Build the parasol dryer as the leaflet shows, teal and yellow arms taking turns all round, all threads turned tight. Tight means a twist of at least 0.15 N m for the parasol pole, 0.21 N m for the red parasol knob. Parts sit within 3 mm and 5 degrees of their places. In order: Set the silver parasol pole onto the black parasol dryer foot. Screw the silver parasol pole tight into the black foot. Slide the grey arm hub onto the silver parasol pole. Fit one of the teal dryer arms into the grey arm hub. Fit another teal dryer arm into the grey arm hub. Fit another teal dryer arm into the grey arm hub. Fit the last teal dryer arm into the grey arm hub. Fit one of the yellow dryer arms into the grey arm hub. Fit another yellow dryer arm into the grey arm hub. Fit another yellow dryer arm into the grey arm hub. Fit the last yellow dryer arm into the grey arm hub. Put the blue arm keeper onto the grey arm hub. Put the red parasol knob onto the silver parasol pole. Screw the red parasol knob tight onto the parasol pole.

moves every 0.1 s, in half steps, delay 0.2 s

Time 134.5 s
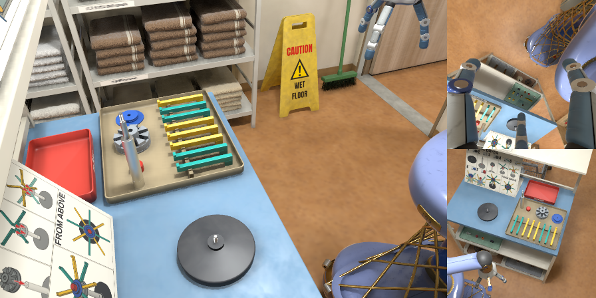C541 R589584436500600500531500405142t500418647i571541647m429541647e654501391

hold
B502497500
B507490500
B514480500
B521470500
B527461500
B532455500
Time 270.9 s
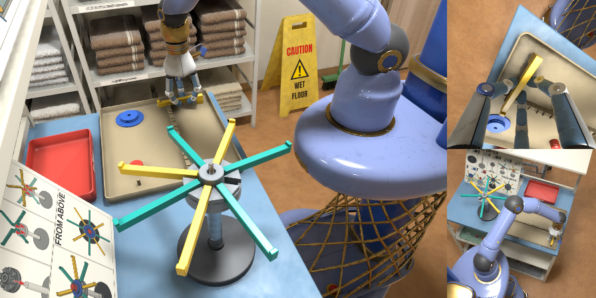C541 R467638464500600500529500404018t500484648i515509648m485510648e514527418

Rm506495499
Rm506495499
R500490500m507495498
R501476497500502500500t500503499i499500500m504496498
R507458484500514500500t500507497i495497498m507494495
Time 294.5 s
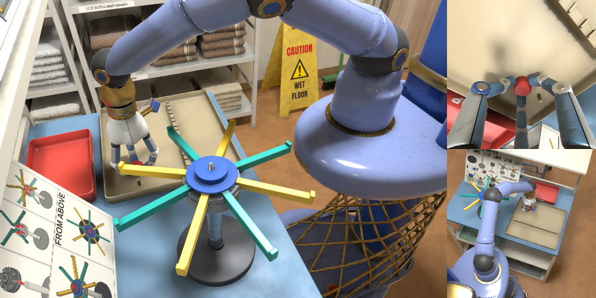C541 R444640397500600500542500409029t500479647i520511647m479512647e514538383

Rm513492494
hold
hold
R500488500
R502476499500498500500
R505454497500490500500
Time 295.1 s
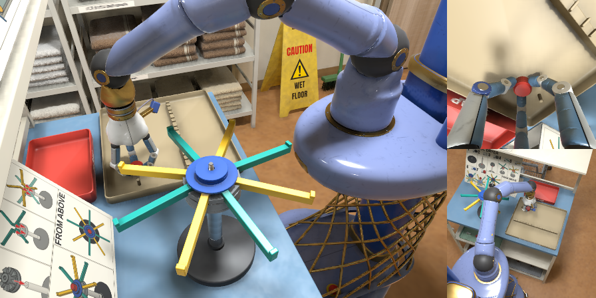C541 R444640397500600500542500409026t500482646i519511646m480511646e514538383

R509434492502482499500
R517410481502474499500
R524396470500466500500t500511495i486492493m514492493e548446502
R530392461500460500500t500512495i484491492m515492493e554444501
R536394455501456497500e556448504
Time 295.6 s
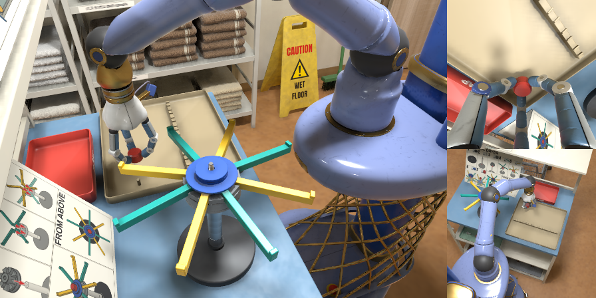C541 R446626395500600500553501415026t500482646i519511646m480511646e520530384

R543398447501452497500e557452506
R547402437499450498500e557456506
R551410430500450500500
R556420425502448499500
R562428421501448497500
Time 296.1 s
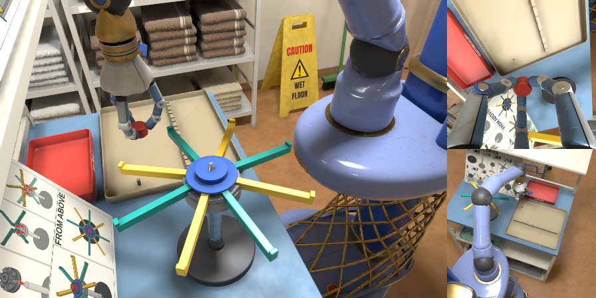C541 R456599382499600500582501443026t500482646i518511646m480512646e536516386

R568436418501448497500
R571446416499450498500
R576456413499452498500
R579466414501456497500
R581474417501462497500e538492494
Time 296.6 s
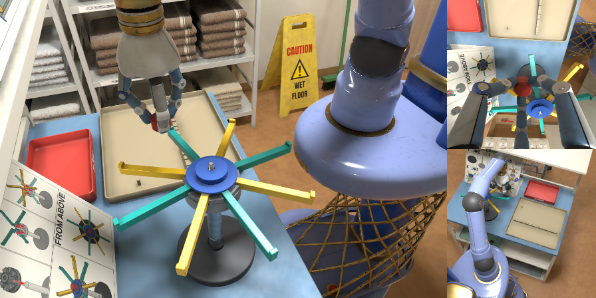C541 R473580362499600500599501486026t500482646i518511646m480512646e550508388

R573488427499470498500e534494491
R560504444499478498500
R538514466499486498500
R522518482
R509514492500498500500
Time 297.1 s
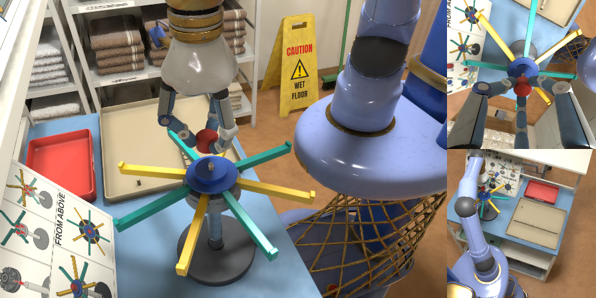C541 R492576342500600501598500518026t500482646i518511646m480512646e559505387

R503508498
hold
R498500501499500498500
hold
hold
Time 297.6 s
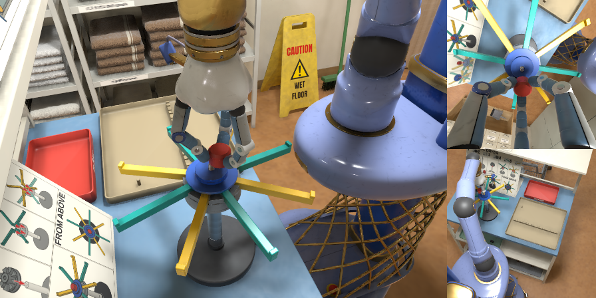C541 R495579339500600501598500521026t500482646i518511646m480512646e560505387

hold
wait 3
R498502504
R495504508
R495504508501500502500
R494504506
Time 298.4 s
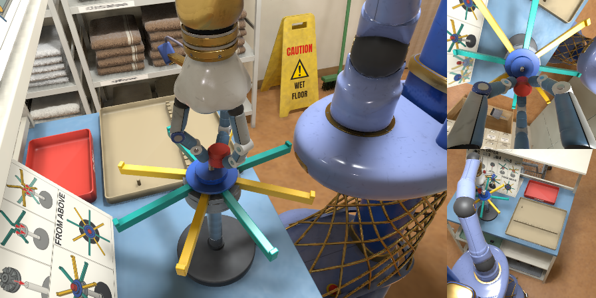C541 R495579339500600500598499521026t500482646i518511646m480512646e559505387

R494504506
R492504507t500512494i484492492
R493504509498500501500
R493506509
R495506508501500502500
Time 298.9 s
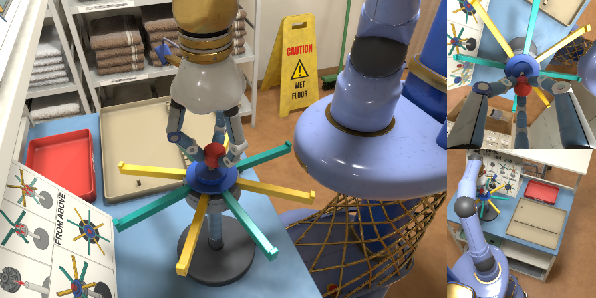C541 R493580341500600501598500521026t500482646i518511646m480512646e559505387

R496508505
R497508502
R498510501
R500510500
R500510500m516492492
